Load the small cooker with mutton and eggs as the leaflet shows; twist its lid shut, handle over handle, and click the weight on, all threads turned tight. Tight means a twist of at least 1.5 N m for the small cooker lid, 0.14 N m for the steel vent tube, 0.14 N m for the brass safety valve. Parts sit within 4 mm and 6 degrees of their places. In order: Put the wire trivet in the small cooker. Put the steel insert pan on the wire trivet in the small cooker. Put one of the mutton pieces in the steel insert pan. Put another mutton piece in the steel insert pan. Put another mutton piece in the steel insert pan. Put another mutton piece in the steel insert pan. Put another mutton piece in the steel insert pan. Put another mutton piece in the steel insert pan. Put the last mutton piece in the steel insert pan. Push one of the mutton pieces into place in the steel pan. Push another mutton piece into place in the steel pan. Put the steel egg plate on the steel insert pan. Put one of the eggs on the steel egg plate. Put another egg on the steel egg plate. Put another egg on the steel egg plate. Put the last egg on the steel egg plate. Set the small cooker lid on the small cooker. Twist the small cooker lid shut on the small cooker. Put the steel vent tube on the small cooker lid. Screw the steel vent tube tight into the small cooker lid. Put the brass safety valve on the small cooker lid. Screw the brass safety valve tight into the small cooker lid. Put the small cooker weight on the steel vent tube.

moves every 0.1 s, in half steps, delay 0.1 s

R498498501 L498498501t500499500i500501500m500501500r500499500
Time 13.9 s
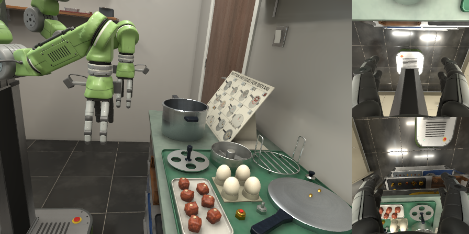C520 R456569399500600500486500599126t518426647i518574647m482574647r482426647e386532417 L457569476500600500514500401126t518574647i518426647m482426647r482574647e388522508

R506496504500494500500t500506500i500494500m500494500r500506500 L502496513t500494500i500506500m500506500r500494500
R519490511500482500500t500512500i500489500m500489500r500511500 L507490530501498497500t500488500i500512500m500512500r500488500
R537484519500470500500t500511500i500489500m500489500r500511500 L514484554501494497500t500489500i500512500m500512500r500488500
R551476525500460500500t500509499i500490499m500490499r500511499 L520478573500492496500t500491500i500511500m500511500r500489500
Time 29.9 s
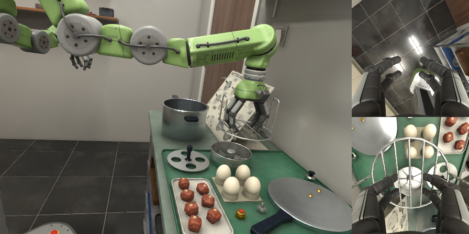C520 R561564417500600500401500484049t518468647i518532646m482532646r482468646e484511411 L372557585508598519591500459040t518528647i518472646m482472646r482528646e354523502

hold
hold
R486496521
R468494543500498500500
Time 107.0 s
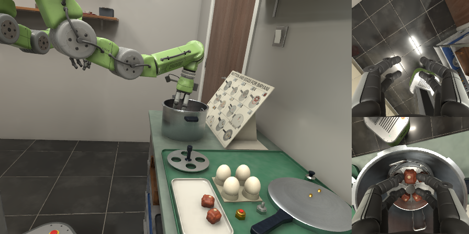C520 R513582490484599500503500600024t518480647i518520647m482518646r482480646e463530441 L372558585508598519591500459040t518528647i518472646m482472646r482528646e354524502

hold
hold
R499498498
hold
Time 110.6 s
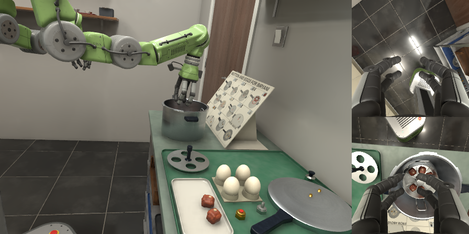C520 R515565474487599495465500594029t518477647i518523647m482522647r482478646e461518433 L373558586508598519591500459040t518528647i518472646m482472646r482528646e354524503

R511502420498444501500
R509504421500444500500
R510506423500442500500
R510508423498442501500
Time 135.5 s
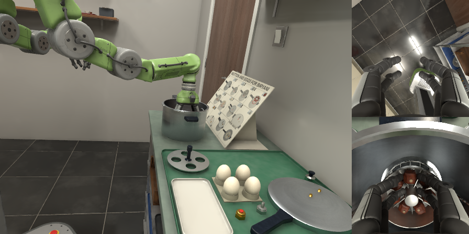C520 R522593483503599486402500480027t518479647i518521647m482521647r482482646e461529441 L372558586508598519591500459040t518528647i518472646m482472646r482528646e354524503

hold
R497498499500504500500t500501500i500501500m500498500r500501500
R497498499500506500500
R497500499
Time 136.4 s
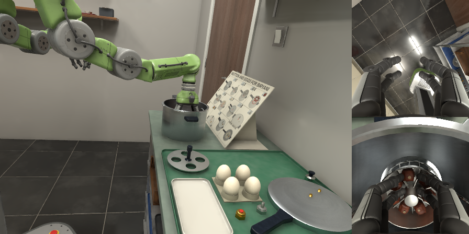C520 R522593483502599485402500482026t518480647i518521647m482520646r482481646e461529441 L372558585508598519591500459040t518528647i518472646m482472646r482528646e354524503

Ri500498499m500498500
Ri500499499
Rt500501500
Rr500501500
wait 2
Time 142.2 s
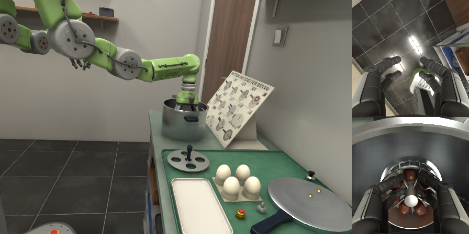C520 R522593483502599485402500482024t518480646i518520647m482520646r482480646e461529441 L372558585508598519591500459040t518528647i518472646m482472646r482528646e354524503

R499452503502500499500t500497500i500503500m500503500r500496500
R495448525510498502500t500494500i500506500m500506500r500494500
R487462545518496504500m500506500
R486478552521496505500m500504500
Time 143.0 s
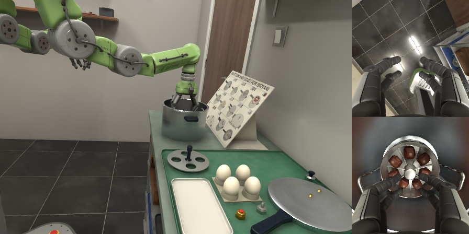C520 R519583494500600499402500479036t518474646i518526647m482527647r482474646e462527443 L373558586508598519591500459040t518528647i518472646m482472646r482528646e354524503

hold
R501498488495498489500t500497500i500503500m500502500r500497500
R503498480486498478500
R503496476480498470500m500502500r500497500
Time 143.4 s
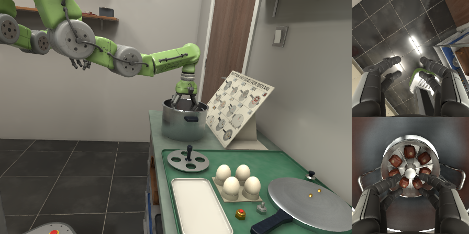C520 R519584493505600497402504478038t518473646i518527647m482527647r482473646e459528442 L373558585508598519591500459040t518528647i518472646m482472646r482528646e354524503

R502496474479498468500
R503496476481498472500
R503498480485498479500
R502496490491498487500
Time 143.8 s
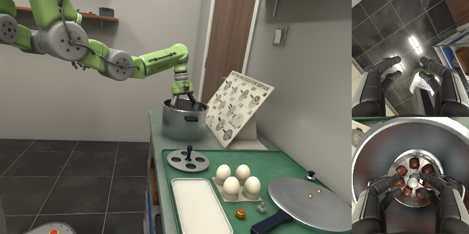C520 R521583488525596484405520476041t518471646i518529647m482529647r482471646e453531441 L372558586508598519591500459040t518528647i518472646m482472646r482528646e354524503

R500500496497500495500
hold
hold
R501504497
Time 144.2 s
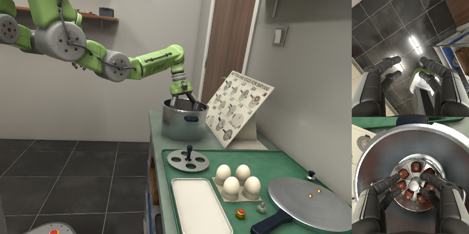C520 R521583488528594482406523475041t518471646i518529647m482529647r482471646e452532441 L372558586508598519591500459040t518528647i518472646m482472646r482528646e354524503

R501512497
R501518497
R499520498
R499518498
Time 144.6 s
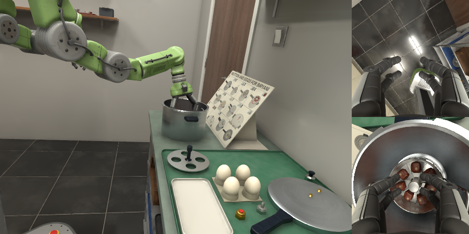C520 R522586488528594482406523475041t518471646i518529647m482529647r482471646e452533441 L372558586508598519591500459040t518528647i518472646m482472646r482528646e354524503

R499516498
R499512498
R498508496
R499502498
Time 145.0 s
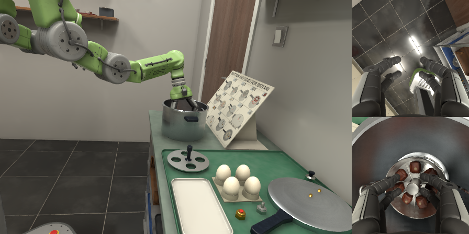C520 R521589488528594482406523475041t518471646i518529647m482529647r482471646e452533441 L372558586508598519591500459040t518528647i518472646m482472646r482528646e354524503

R496502497
Rm500501500
R495500498
R495500498
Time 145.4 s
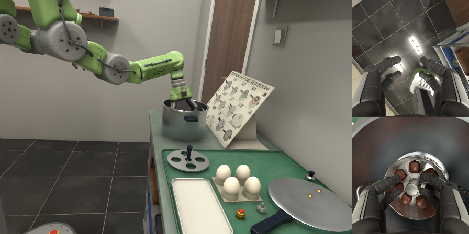C520 R521589488528594482406523475041t518471646i518529647m482528646r482471646e452534441 L372558586508598519591500459040t518528647i518472646m482472646r482528646e354524503

Rm500502500
R496500497
Rm500503500
Rm500503501
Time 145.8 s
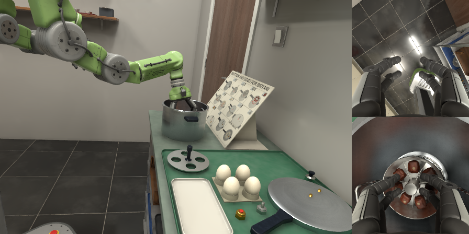C520 R520589488528594482406523475041t518471646i518529647m482528646r482471646e451534441 L372558586508598519591500459040t518528647i518472646m482472646r482528646e354524503

hold
Rm500503501
hold
Rm500503501
R501496497
R501490497t500497500i500503499m500506500r500497500
R500476500t500491500i500509500m500513500r500492500
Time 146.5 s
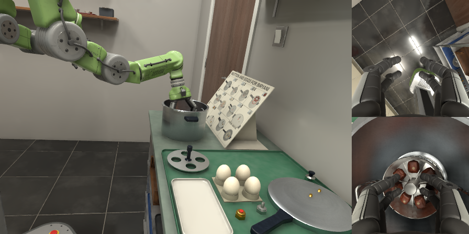C520 R520589488528594482406523475042t518471646i518529647m482531647r482471647e451534441 L372558586508598519591500459040t518528647i518472646m482472646r482528646e354524503

R500464500500502500500t500486500i500514500m500513499r500486500
R501468502503512505500t500487500i500514500m500511499r500487500
R501482502504524512500m500506500r500491500
R501494502504530516500
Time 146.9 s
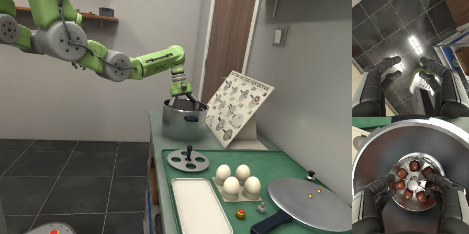C520 R520583488523595481404520483071t518456646i518543647m482544646r482457647e454530443 L372558585508598519591500459040t518528647i518472646m482472646r482528646e354524503

R501498502506532517500
R503498501506532517500
R501498502506534517500
R501496502506534517500
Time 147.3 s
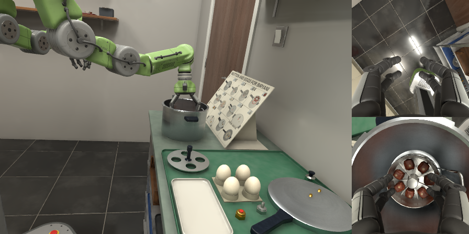C520 R520583489507598481401509506074t518455646i518545646m482545647r482456647e461526446 L373558586508598519591500459040t518528647i518472646m482472646r482528646e354524503

R500498500506532517500
R500498500506532517500
R500500500506532517500
R501500502506528515500
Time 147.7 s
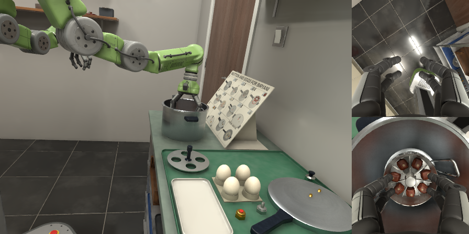C520 R520583490492599486404496529074t518455646i518545646m482545647r482456647e467522447 L372558586508598519591500459040t518528647i518472646m482472646r482528646e354524503

R500500500506524512500
R498498501504514507500
hold
hold
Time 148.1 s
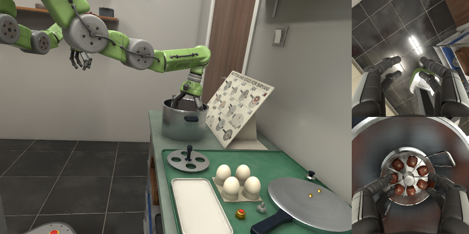C520 R520584490484598489409490540074t518455646i518545646m482545647r482456647e470520448 L373558585508598519591500459040t518528647i518472646m482472646r482528646e354524503

hold
R498506496
R498514496
R498520496
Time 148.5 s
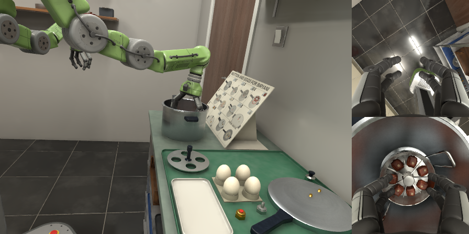C520 R520585490484598489409490539074t518455646i518545646m482545647r482456647e470521447 L372558586508598519591500459040t518528647i518472646m482472646r482528646e354524503

R499518498
R497518499
R499514498
R498512496
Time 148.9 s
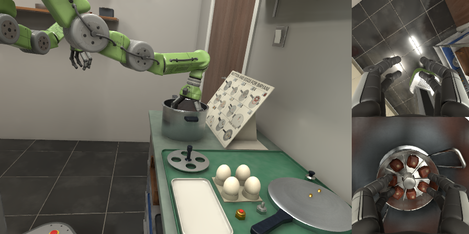C520 R520589490484598489409490539074t518455646i518545646m482545647r482456647e470522448 L373558586508598519591500459040t518528647i518472646m482472646r482528646e354524503

R498508496
R498506496
R498504496r500498500
R497500495
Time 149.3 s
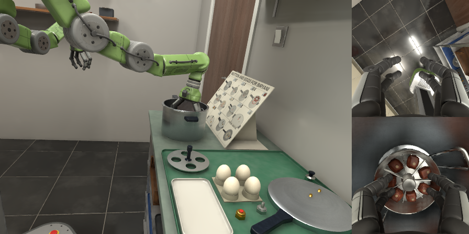C520 R520590490485598489409490539074t518455646i518545646m482545647r482456647e470523447 L372558586508598519591500459040t518528647i518472646m482472646r482528646e354524503

R496500493
hold
R497498495
R497498495
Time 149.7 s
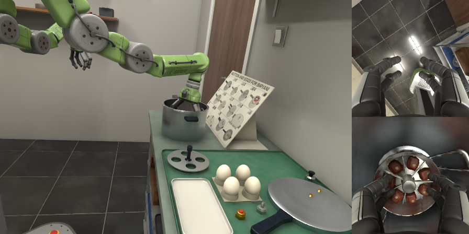C520 R519591490485598489409490539074t518455646i518545646m482545647r482455647e470524447 L372558586508598519591500459040t518528647i518472646m482472646r482528646e354524503

R495498496
hold
Rr500501500
R499496498
R499492498
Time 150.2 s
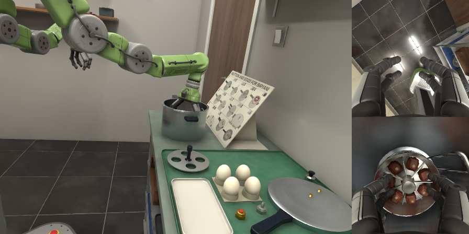C520 R519590489485598489409490539074t518455646i518545646m482545647r482455647e469524447 L372558586508598519591500459040t518528647i518472646m482472646r482528646e354524503

R500486500
R499480498
R499476498
R501476497
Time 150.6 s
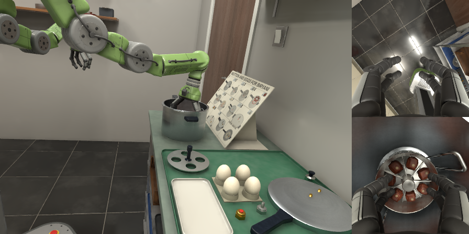C520 R519588490485598489409490539074t518455646i518545646m482545647r482455647e469523447 L373558586508598519591500459040t518528647i518472646m482472646r482528646e354524503

R502478499
R502482499
R500488500
hold
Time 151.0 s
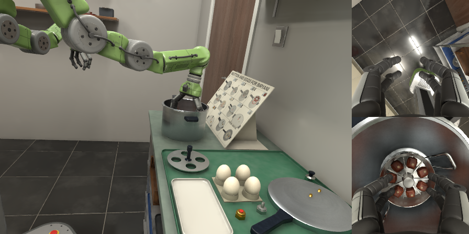C520 R520584490485598489409490539074t518455646i518545646m482545647r482455647e470521447 L372558586508598519591500459040t518528647i518472646m482472646r482528646e354524503

hold
hold
hold
R495482498
R493462499
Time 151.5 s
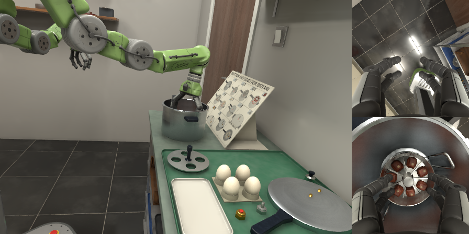C520 R519583490484598489409490539074t518455646i518545646m482545647r482455647e470521447 L373558586508598519591500459040t518528647i518472646m482472646r482528646e354524503

R492442502
R488430504
R484424508
R477426512
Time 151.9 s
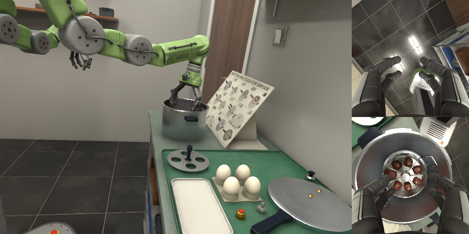C520 R517569491485598490409490539074t518455646i518545646m482545647r482455647e468516447 L372558585508598519591500459040t518528647i518472646m482472646r482528646e354524503

R463450519500504500500
R449476528499506498500
R442496532498506496500
R443502534500506496500
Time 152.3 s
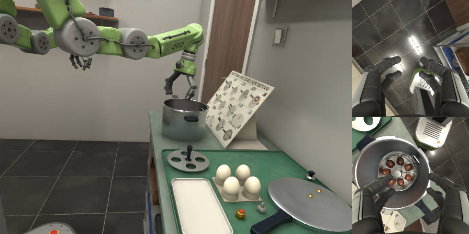C520 R509563497486599490410492542074t518455646i518545646m482545647r482455647e463514449 L372558585508598519591500459040t518528647i518472646m482472646r482528646e354524503

R451518527501506497500
R461538520502504499500
R478562509
R492578502500502500500
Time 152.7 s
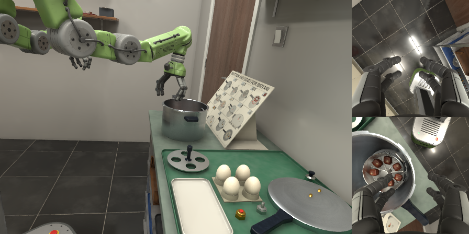C520 R501570502488599491411493545074t518455646i518545646m482545647r482455647e458521450 L372558586508598519591500459040t518528647i518472646m482472646r482528646e354524503

R499578498
R501566497
R501548497
R498534496
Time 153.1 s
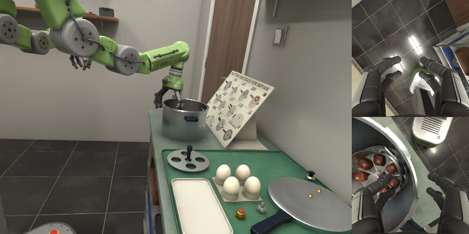C520 R501585502487599490411493545074t518455646i518545646m482545647r482455647e458528450 L373558586508598519591500459040t518528647i518472646m482472646r482528646e354524503

R498520496
R498514496
R499510498
R501510497
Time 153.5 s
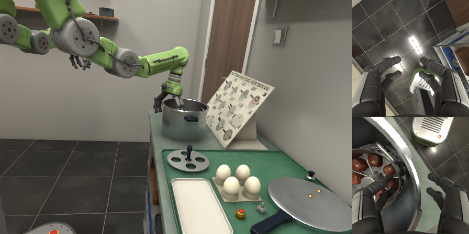C520 R500588502487599490411493545074t518455646i518545646m482545647r482455647e458529449 L372558586508598519591500459040t518528647i518472646m482472646r482528646e354524503

hold
hold
Rr500499500
hold
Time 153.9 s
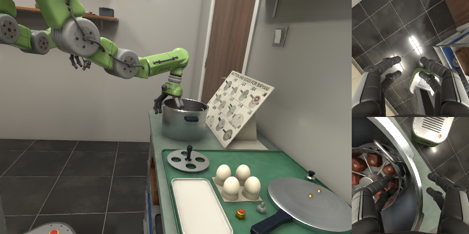C520 R501589502488599490411493545074t518455646i518545646m482545647r482455647e458530449 L372558586508598519591500459040t518528647i518472646m482472646r482528646e354524503

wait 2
R500500496
R499500494r500499500
hold
R499498494
hold
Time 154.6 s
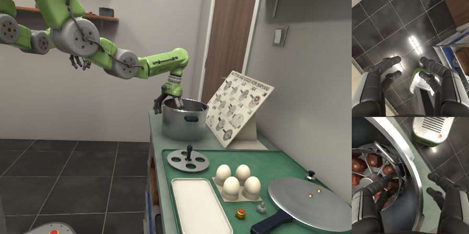C520 R501589501488599490411493545074t518455646i518545646m482545647r482455646e458530449 L372558586508598519591500459040t518528647i518472646m482472646r482528646e354524503

R502500495
Rr500499500
hold
R498498496
R498494496
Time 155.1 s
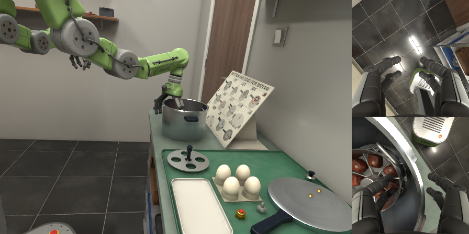C520 R501589501488599490411493545074t518455646i518545646m482545647r482455646e458530449 L372558586508598519591500459040t518528647i518472646m482472646r482528646e354524503

R499490498
R499476498
R499462498
R499442498r500501500
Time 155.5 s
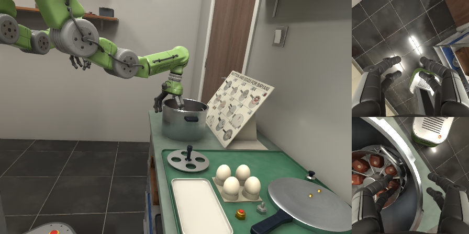C520 R501585501488599491411493545074t518455646i518545646m482545647r482455646e458529449 L373558586508598519591500459040t518528647i518472646m482472646r482528646e354524503

R498430496
R501418497
R503420496500498500500
R520434499499492498500
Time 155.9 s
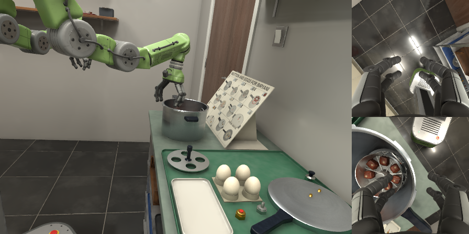C520 R501570501488599491411493545074t518455646i518545646m482545647r482455646e458521449 L372558586508598519591500459040t518528647i518472646m482472646r482528646e354524503

R539458498501486497500
R555480498500482496500
R562496497502480495500
R563500497501478493500
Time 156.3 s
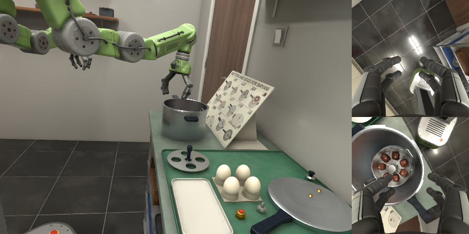C520 R511564501492599490406496534074t518455646i518545646m482545647r482455646e464515452 L372558586508598519591500459040t518528647i518472646m482472646r482528646e354524503

R559500497501480493500
R548500498501484493500
R537500497502488495500
R519498497
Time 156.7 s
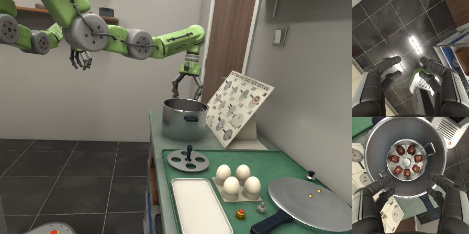C520 R522565501497599489403499523074t518455646i518545646m482545647r482455646e469513454 L373558586508598519591500459040t518528647i518472646m482472646r482528646e354524503

R505498497
hold
hold
R510496493497494495500
R521492489493488490500
